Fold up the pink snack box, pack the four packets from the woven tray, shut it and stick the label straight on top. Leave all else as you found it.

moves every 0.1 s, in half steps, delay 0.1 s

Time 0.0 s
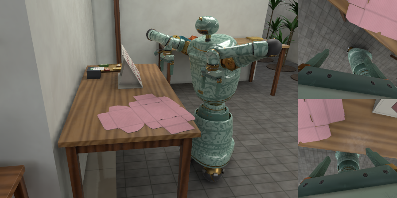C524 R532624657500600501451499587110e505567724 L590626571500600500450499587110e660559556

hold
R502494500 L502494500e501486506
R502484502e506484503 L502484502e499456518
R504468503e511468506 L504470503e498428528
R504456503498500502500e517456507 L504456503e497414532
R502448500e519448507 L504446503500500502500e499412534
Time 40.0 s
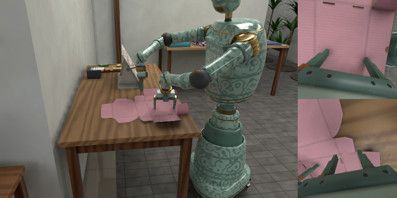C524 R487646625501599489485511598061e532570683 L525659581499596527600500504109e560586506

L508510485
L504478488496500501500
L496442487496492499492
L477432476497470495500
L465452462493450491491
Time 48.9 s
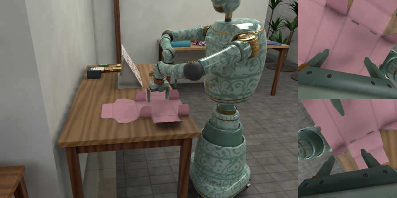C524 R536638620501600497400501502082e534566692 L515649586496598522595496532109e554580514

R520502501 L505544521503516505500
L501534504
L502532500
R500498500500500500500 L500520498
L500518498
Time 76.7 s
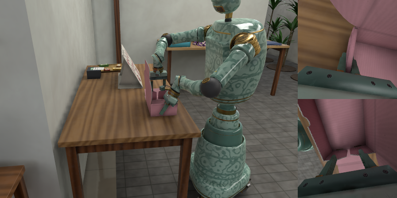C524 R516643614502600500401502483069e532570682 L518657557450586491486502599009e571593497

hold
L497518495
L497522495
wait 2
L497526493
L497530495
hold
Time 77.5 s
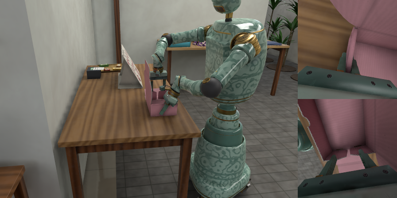C524 R516643614502600500401502483069e532570682 L518657557450586491487502599009e571594497

hold
hold
L497532495
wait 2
L495524495
L494516497
L492508497
L492502499495500505517
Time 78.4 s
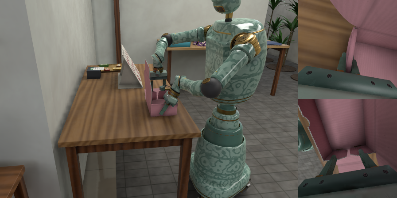C524 R516643614502600500401502483069e532570682 L518657557450586491487502599009e571594497

L492500499
hold
L496504499495500503500
hold
L498498502504500503500
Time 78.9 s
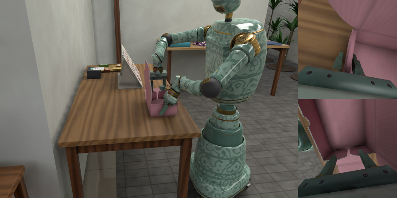C524 R516643614502600500401502484069e532570682 L517656557449585490487504599026e571594497

L498492502508500503500
hold
hold
L500500500
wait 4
L500502498
hold
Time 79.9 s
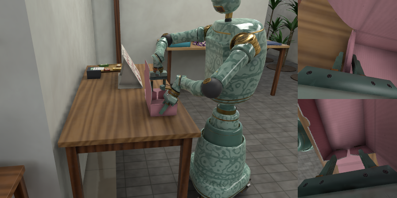C524 R516643614502600500401502484069e532570682 L517655557447585492487501599026e572593496

hold
hold
R505492507497504506492 L500512502502500500482
R508474515496512514478 L500520502
R505468535489528519500 L502516502
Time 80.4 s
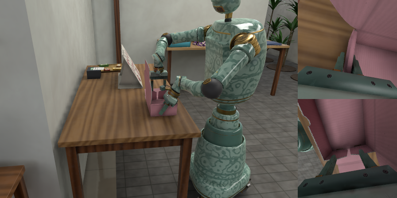C524 R517642615499600499401499486070e532570683 L517656557447585493487500599010e572594496

R496478554481544517464
R490486565476554515500
R490488567476556515460 L502514500500500500497
R488492565476556513470
R487498563474554510486
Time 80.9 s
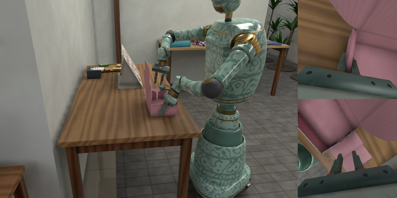C524 R516637630480597486406485529023e541568704 L517657557448585493487500599010e572594496

R485504558473554504500
R484510554470554500496
R481514548468552497500
R479518545468552495497
R477520543467552493500
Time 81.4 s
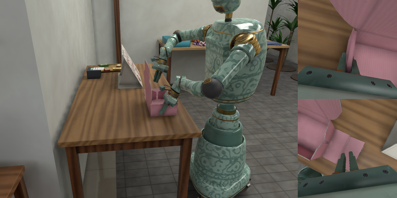C524 R512639644469591474431498573008e557570721 L517657557448585493486500599010e572594496

R477522543465550493500
R477520543465550493500
R479522543467550493492
R480530541469550493500
R480542537471544494500
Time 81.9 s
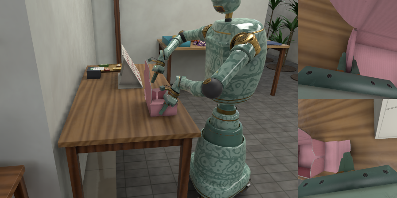C524 R506644656460584463471527592000e568571729 L517657557448585493486500599009e572594496

R487562522480528497500
R495572507
R500552498
hold
hold
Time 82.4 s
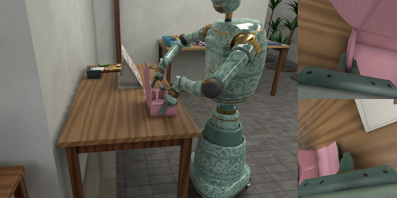C524 R504658660455580461488538592000e570577728 L517657557448585493486500599009e572594496

hold
R500500500
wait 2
R499500480
R500498462e480510485
R502484458
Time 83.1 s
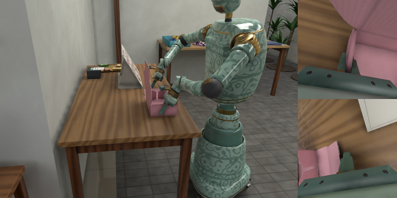C524 R504658657455580461487538592000e569578728 L517657557448585493486500599009e572594496

R503466464
R503458464
R505460456500500500529
R506458444
R508456432500500498540
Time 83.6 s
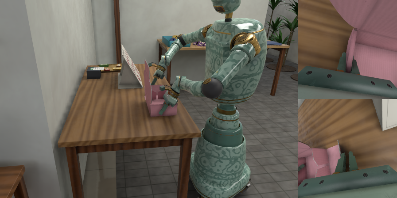C524 R505649647455580462488537592026e566577726 L517657557448585493486500599009e572594496

R509448428498498500527
R509446428498498500519
R509450427
R510462423500500500500
R510486419e452518444
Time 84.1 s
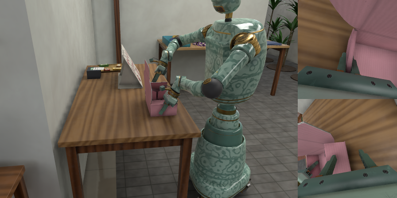C524 R507637630455580461487538592069e558579719 L517657557448585493486500599009e572594496

R510508421
R508528430502500502500
R509540443505502505495
R506544458515502506500
R504542474529500506488
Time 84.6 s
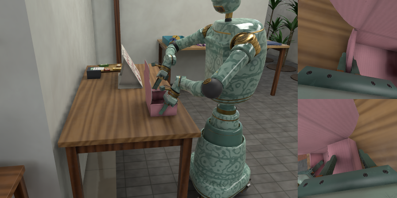C524 R510641612453580464488534593064e548587704 L517657557448585493486500599009e572594496

R501542490547500507500
R500542500553500508484
R501546510538500506500
R501552510516498500500e501514480
R499540510e504508501
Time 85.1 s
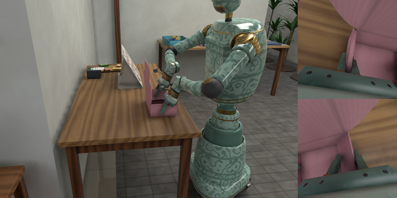C524 R510652611447585493487500599042e542593687 L517657557448585493486500599009e572594496

R499516508500500500479e501500504
R499502510502500500500e501498506
R499500508504500499490
R498498514506502499490
R497498518506502501490
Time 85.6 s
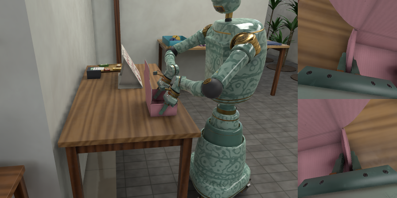C524 R510655613448585494486498599021e542593687 L517657557448585493486500599009e572594496

R496500516506502501490
R494500511506500501492
R495500507504500501493
R495500505504502501493
R495500505504502501494
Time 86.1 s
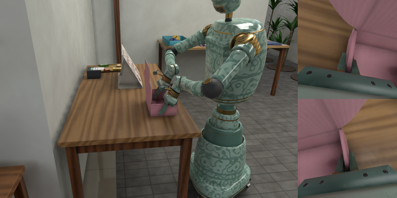C524 R510655615448585495486497599011e543593688 L517657557448585493486499599009e572594496

R495500505504502501495
R495500503504500503495
R495500503504500503495
hold
hold
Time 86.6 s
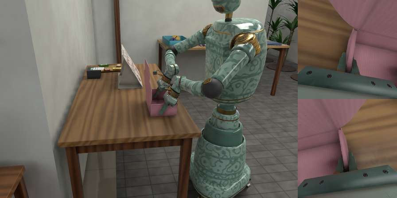C524 R510655615448585495486497599009e543593689 L517657557448585493486499599009e572594496

R495508503504502503509
R495518505
R495522505506502503500
R497524504
R497524504
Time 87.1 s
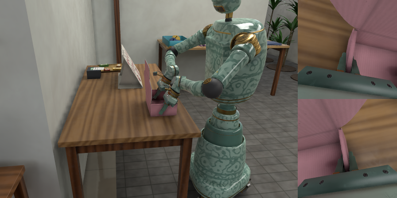C524 R509657615447585496486496599011e543594688 L517657557448585493486500599009e572594496

hold
hold
hold
hold
hold
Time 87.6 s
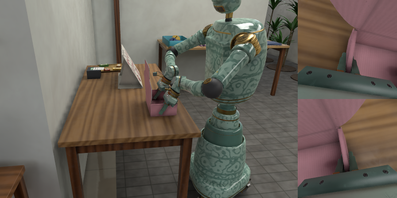C524 R510657615448585496486496599011e543594688 L517657557448585493486500599009e572594496

hold
hold
R495520503
R495524503
hold
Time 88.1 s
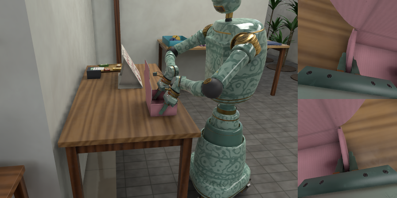C524 R510657615448585497486496599011e543594688 L517657557448585493486500599009e572594496

hold
hold
R495526503
R495530503
hold
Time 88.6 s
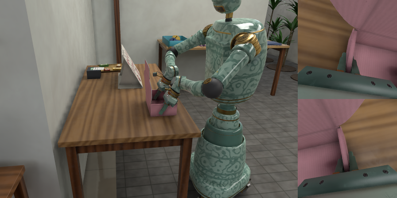C524 R510658615448586497486496599011e543594688 L517657557448585493486500599009e572594496

hold
hold
R493512503499500506500 L504508499498500502500
R493500503497500506515 L506504499496500501517
R493498503497500506500
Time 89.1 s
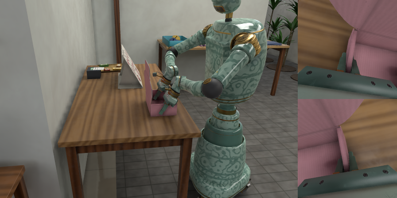C524 R510658615449586496486497599015e543594688 L517657557448585492486500599014e572594496

hold
R498502502 L502504498
R498502502499500504500
R498500502497500504500 L502500500502500502500
R498496502496500501500e499492508 L502498500
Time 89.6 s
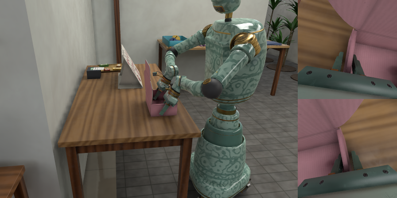C524 R509657616448585495487497599026e543594689 L518656557448585491486501599026e572594497

hold
R500498500 L500498500502502502500
hold
hold
hold
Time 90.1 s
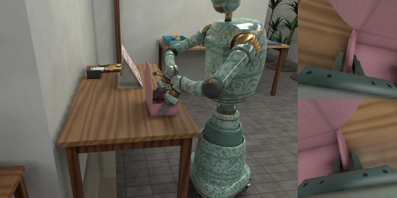C524 R509657616447585494487499599026e543593689 L518656557447585493487500599026e573594496

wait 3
R502500500
R504500501
hold
hold
R500500500
R500500500500500500480 L502498500500498500506
R500498498498498500500 L504490501e494492499
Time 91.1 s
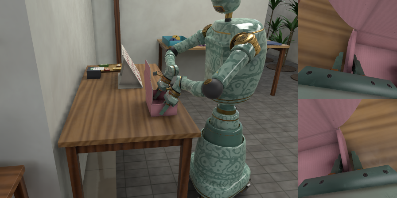C524 R509657616447585494487499599026e543594690 L518656557447585493487500599026e573594496

R498496498498496500500 L508474501500496500500
L520442501
L533412499
L531404480e505454466
R502500500500500500504 L523420451e520446450
